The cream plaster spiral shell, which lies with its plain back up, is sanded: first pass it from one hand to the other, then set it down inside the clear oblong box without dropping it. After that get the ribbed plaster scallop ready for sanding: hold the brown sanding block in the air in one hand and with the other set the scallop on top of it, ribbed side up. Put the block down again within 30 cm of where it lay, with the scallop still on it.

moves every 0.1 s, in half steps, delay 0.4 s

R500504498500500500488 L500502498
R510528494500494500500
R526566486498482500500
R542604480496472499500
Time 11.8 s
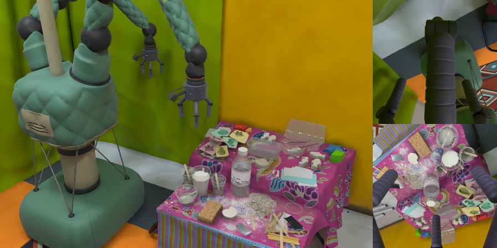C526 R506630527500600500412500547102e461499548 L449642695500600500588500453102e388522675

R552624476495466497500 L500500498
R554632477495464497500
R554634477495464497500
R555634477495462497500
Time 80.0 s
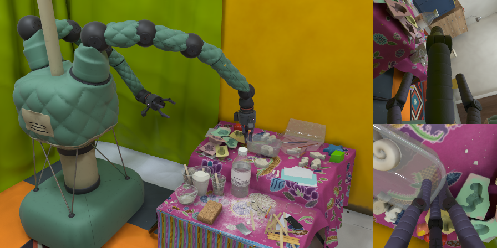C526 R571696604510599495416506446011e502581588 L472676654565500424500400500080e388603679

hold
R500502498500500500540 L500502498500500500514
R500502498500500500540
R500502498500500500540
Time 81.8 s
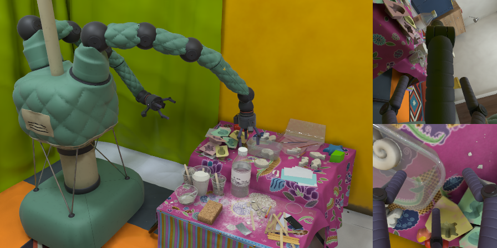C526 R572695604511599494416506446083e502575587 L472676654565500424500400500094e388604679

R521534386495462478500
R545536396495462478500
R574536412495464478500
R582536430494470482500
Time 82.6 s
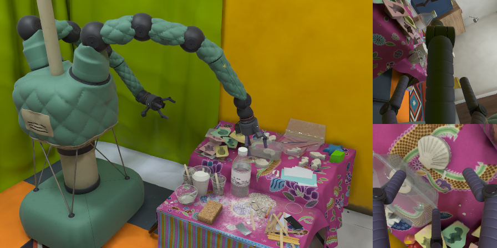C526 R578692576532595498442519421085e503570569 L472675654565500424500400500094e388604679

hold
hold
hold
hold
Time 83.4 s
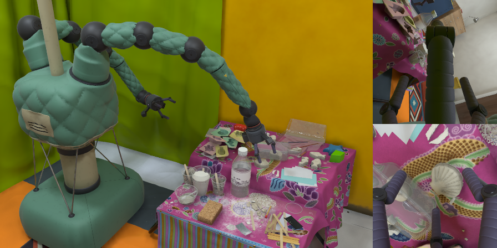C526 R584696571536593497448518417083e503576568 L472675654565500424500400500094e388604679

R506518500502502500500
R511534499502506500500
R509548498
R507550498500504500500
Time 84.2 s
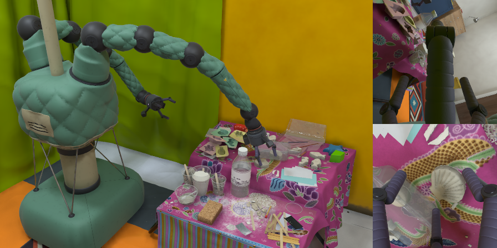C526 R585702572536593497445518418083e502584570 L472675654565500424500400500094e388604679

hold
R500504498
hold
hold
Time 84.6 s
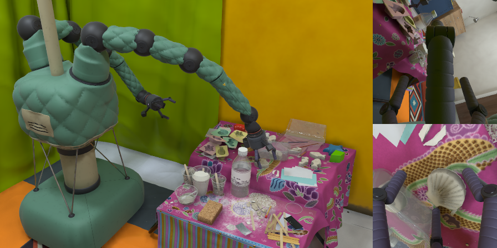C526 R586704572536593497445518418083e501587570 L472675654565500424500400500094e388604679

hold
R501502496
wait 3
R500504498500500500460
R500504498500500500460
R500504498500500500460
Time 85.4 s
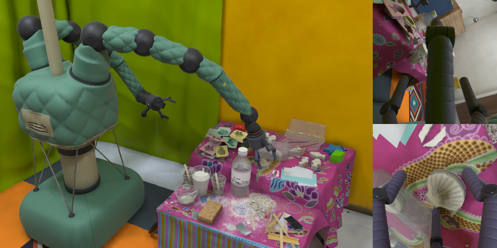C526 R586704571536593497445518418083e501587570 L472675654565500424500400500094e388604679

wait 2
R500502500500500500460
R500502500500500500490
R502502500500500500490
R500496500502500500490
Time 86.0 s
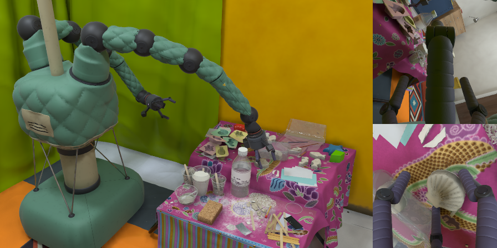C526 R586704571536593496445518418065e501587570 L472675654565500424500400500094e388604679

R492462500502506500500
R479426501500510500500
R457416506500520500500e508368500
R435432510500530502500
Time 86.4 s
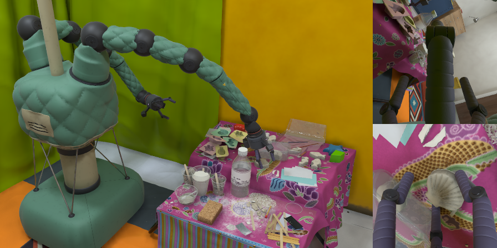C526 R586704572536593496445518418064e501587570 L472675654565500424500400500094e388604679

R418456514501538502500
R407470515501544502500
R399476513502548500500
R395480516500550500500
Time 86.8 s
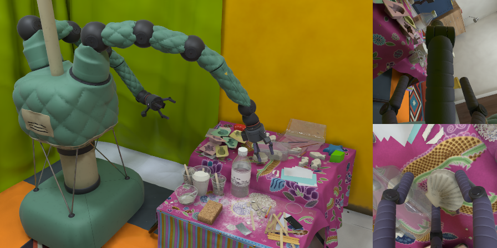C526 R581693572536593493438518423064e503570569 L472675654565500424500400500094e388604679

R393482516500552500500
R391482515500552502500
R391482515500554502500
R391482515500554502500
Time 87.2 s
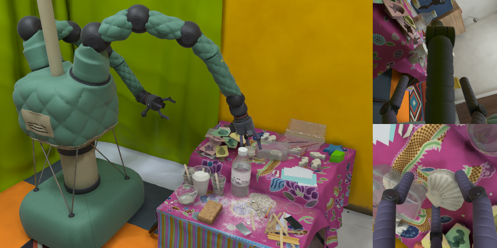C526 R566688575533593486422519441064e497560572 L472675654565500424500400501094e388604679

R392482518500554502500
R396482519500552502500
R396482525500552502500
R401482530500552502500
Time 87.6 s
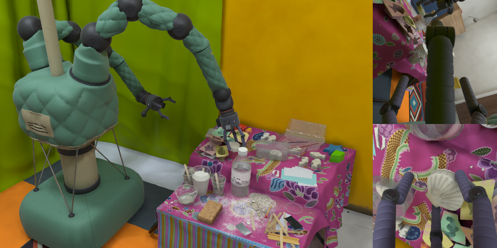C526 R549684577528593477408518465064e489554575 L472675654565500424500400500094e388604679

R406482538500552500500
R410482543500552500500
R415482550500552500500
R417482557500552502500
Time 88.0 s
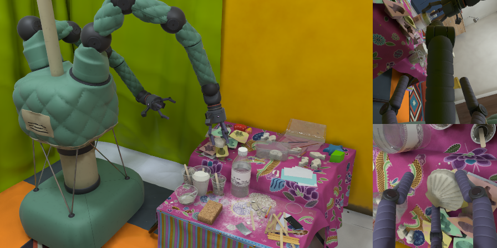C526 R533681581520593470402518492064e483549579 L472675654565500424500400500094e388604679

R423482565500552502500
R426482572501552502500
R431482577501552502500
R433480582501552502500
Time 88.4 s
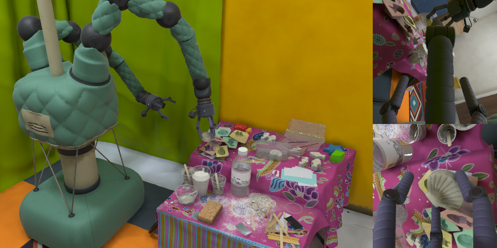C526 R519678589511593466404519520064e479545584 L472675654565500424500400500094e388604679

R437480585500552502500
R438480587500552500500
R438482587500552500500
R438482587502552500500
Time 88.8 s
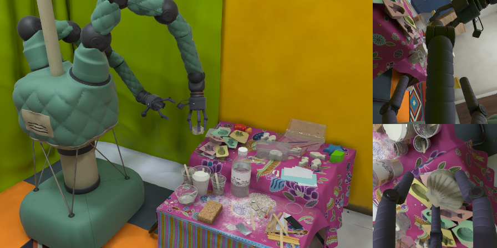C526 R508675601501593464413518546064e477543590 L472675654565500424500400500094e388603679

R438482587501552502500
R438480589502552500500
R438480589502550500500
R438480589502550500500
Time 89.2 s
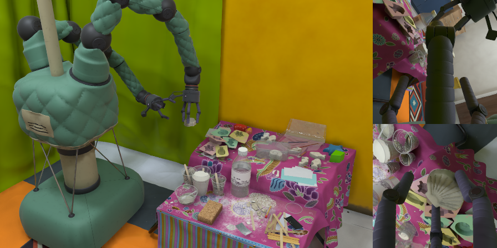C526 R498671615491593465429519568064e475542597 L472675654565500424500400500094e388603679

R446484575501544502500
R464490551501530502500
hold
hold
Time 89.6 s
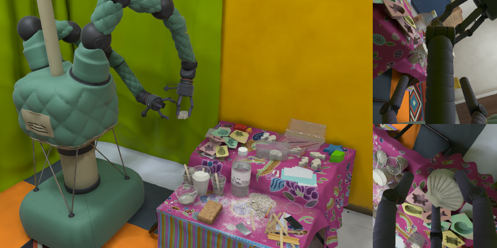C526 R489668629482593469451518585064e472540604 L472675654565500424500400500094e388603679

hold
hold
L524500469502496500500
L546500442502492500500
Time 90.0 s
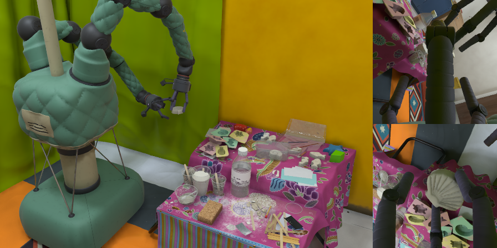C526 R484666635477593472462518591064e471540606 L472675654565500424500400500094e388603679

L558500426
L557502432
L552502441
L546502448500498500500
L533502461
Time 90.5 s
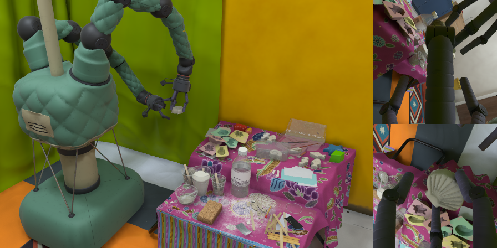C526 R484666635477593472462518591064e471540606 L476675649567500426500400500094e392602676

hold
hold
hold
hold
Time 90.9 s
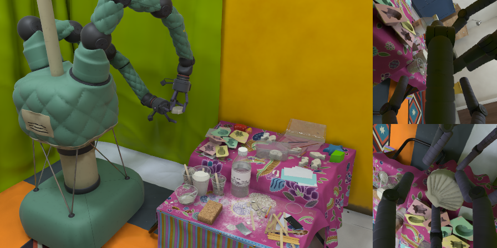C526 R484666635477593472462518591064e471540606 L484675639568501426500400500094e397603669

hold
hold
L500502498500500500460
L500502498500500500460
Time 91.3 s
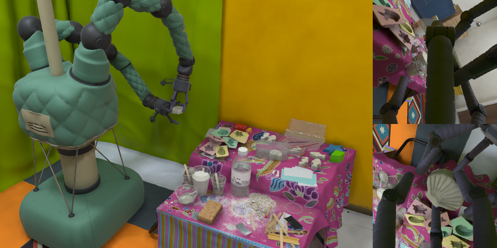C526 R484666635477593472462518591064e471540606 L486675638568500427500400500094e397603669

L500502498500500500460
L500500498500500500460
L500500500500500500460
L500502498500500500460
L500502498500500500460
L500502498500500500460
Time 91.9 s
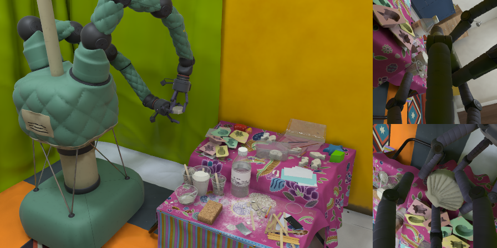C526 R484666635477593472462518591064e471540606 L486675638568500427500400500074e397603668

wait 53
R500502498500500500525
hold
hold
hold
hold
hold
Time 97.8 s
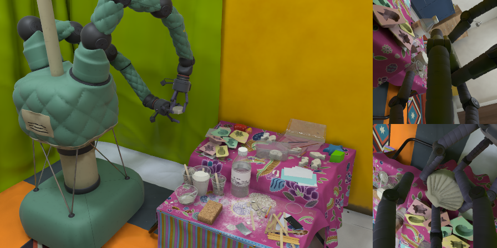C526 R484666635477593472462518591064e471540606 L486675638568500427500400500074e397604668

R502484500
R507444504
R519416497500506498500
R535424468501520496500
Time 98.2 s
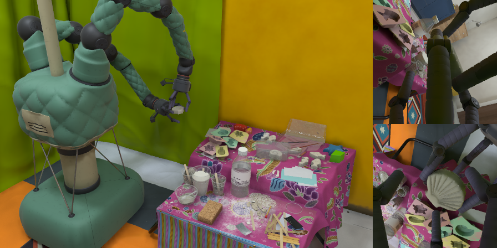C526 R484666635477593472462518591089e471540606 L486675638568500427500400500074e397604668

R548458434501534494500 L500498494
R557496405501544494500 L501494482502504500500
R561522392502548492500e516506432 L500488467502508500500
R561534385502548490500 L499484456500510500500
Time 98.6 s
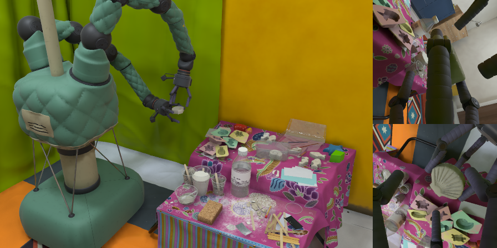C526 R486656635478594473465518592089e470533603 L486675638568500427500400500074e397604668

R559540383502550490500 L498482452500512500500
R553544382501550490500 L498482452500512500500
R549548381501550490500 L500482452500512500500
R544552379501550490500 L500482452500512500500
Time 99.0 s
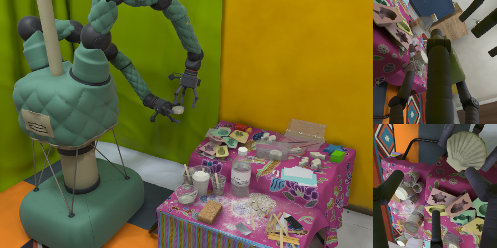C526 R496657620476595480489518598089e472532592 L486674634566501425500400500074e399601668

R538556378501548488500 L498482452500512500500
R530560377503550488500 L498482452500512500500
R522564375502550490500 L498482452500512500500
R516566374502550490500 L500482452500512500500
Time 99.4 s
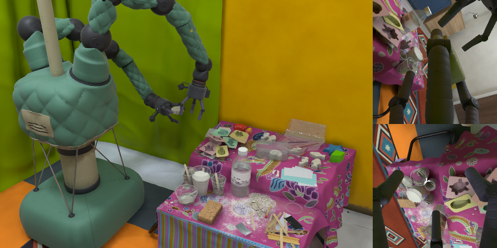C526 R504664601476596488517517597089e475535581 L486671627561500421500400500074e401598666

R514568373501548490500 L500482452500512500500
R512570373501548490500 L498482452500512500500
R512572373501550490500 L498482452500512500500
R512572373501550488500 L498482452500510500500
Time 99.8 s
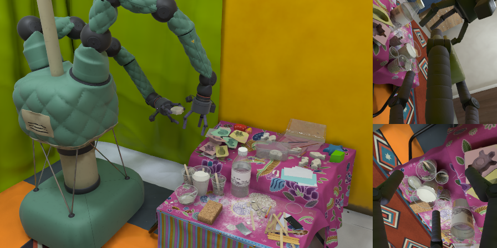C526 R508674582479598495544514589089e477540571 L485668619556501417501400500074e404595663

R510572372501550488500 L500482452500510500500
R511572371501550488500 L498482452500512500500
R511572371501550490500e494568434 L500482452500512500500
R513572371501550490500 L499482454500512500500
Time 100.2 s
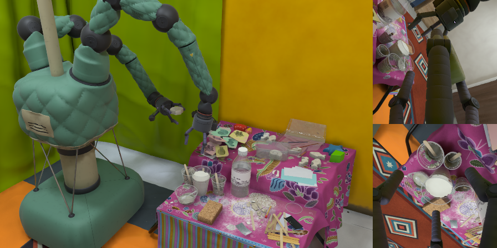C526 R509684563483599501567510574089e479548560 L485664612551501414501400500074e407592660

R512572373501550490500 L500482452500512500500
R510572372501548490500 L497482454500512500500
R510574372501550490500 L498482452500512500500
R511572371501550488500 L498482452500512500500
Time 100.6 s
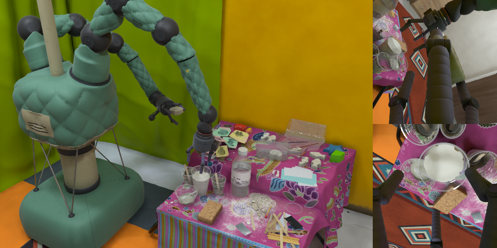C526 R511695543490599506585506553089e478559549 L485661605545501411501400500074e409589656

R510572372501550488500 L500482452500512500500
R510572372501550488500 L500482452498512500500
R511564387501544490500 L498484458498510500500
R506546421 L499490471
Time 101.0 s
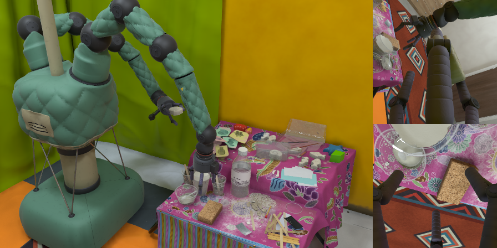C526 R513706523497600509596501528089e477571538 L485658598540501408501400499074e412586652

hold
R502510484500506498500
hold
hold
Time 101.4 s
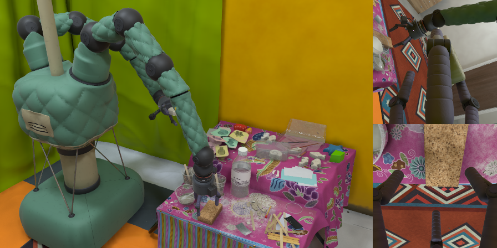C526 R514716505504599509600495504089e473584529 L485655591534500406501400500074e414584648

hold
hold
hold
hold
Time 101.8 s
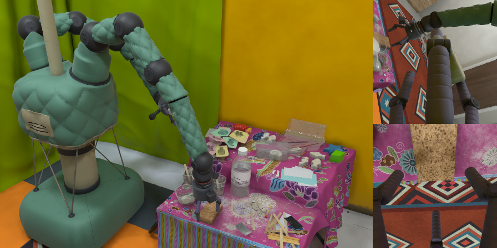C526 R514717503505599509600495502089e473586529 L485655591534500406500400500074e414584648

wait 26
R498526491500498500500
R496546484
R496564484
R499564489
R501548496
R500530498
R500514500
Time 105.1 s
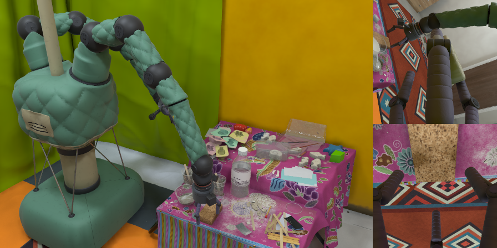C526 R514722502505599510600495503089e472591528 L485655591534500406500400500074e414584648

hold
hold
hold
hold
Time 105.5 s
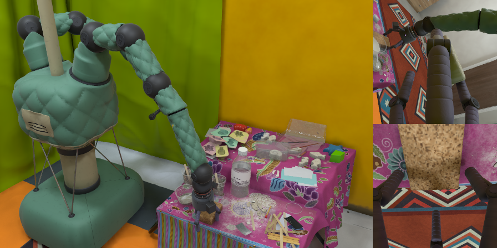C526 R514727501505599509600495503089e472598528 L485655591534500406500400500074e414584648

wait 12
R500504498500500500460
R500504498500500500460
R500504498500500500460
hold
hold
R500504500500500500460
R500504500500500500490
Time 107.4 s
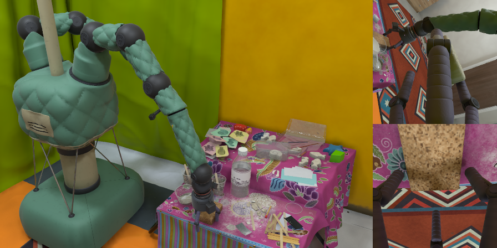C526 R514727501505599509600494503089e472598528 L485655591534500406500400500074e414584648

R500504500500500500490
R500480500500500500490
R500436500500498500500e518416494
R501392504500496500500
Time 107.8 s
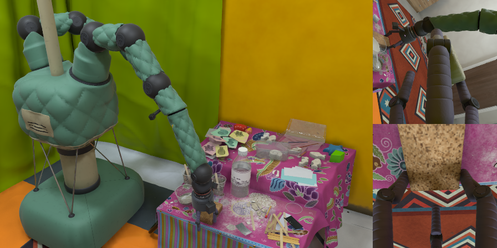C526 R514727501505599509600494503071e472597528 L485655591534500406500400500074e414584648

R497366512502494500500
R491360527501486502500
R485364544501478502500
R480372563501468502500
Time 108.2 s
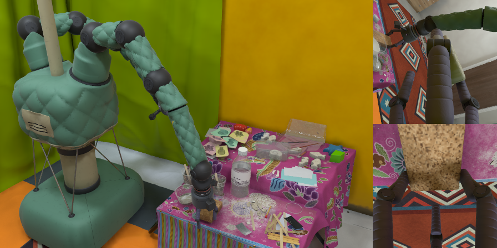C526 R514720501506599508600494503071e473588527 L485655591534500406500400500074e414584648

R474382578501460502500
R473390590501454502500
R469398597503450503500
R468404601503448503500
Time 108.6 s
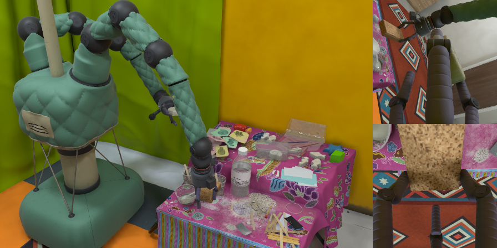C526 R512698507505599509599494513071e474565530 L485655591534500406500400501074e414584648

R467408603501448502500
R469410604502448500500
R468412601502448500500
R468412601501448502500
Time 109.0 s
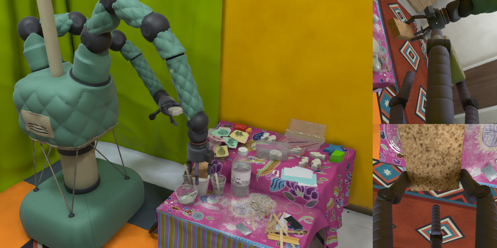C526 R508681521502600510592494538071e471545538 L485655591534500406500400501074e414584648

R468412601501448502500
R474426586501456502500
R482452555501470502500
hold
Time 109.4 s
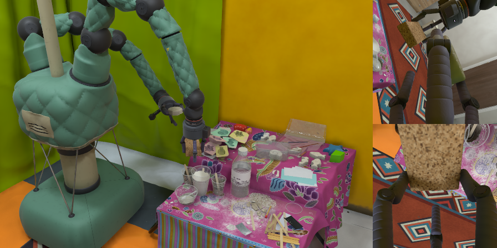C526 R503666537500600510579494562071e466530548 L485655591534500406500400501074e414584648

hold
R500500502502498500500
hold
hold
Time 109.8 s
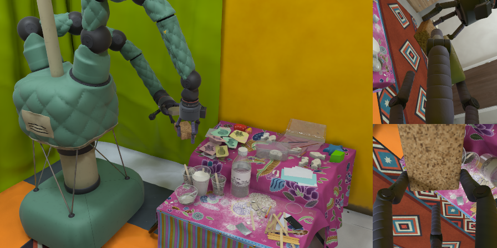C526 R500657548497600509565495576071e461521553 L484655591534500406500400500074e414584648

hold
hold
hold
hold
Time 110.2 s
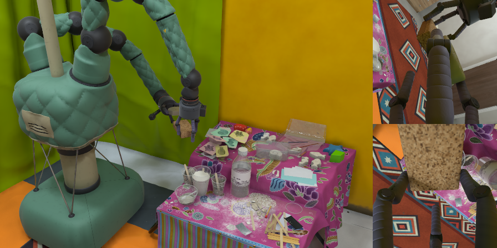C526 R500656549497599510565495576071e461521554 L485655591534500406500400500074e414584648

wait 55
L511504466
L521506433500498500500
L530506409
L533504405
L534502408
L533504411
L527510426
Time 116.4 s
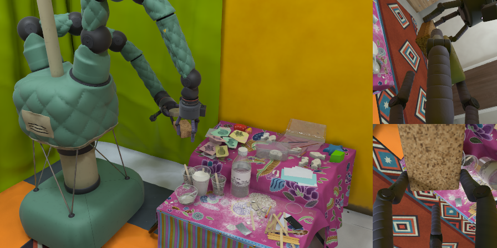C526 R500656549497599510565495576071e461521554 L487656583534500406500400500074e416585642

L520516447
L512514470
hold
hold
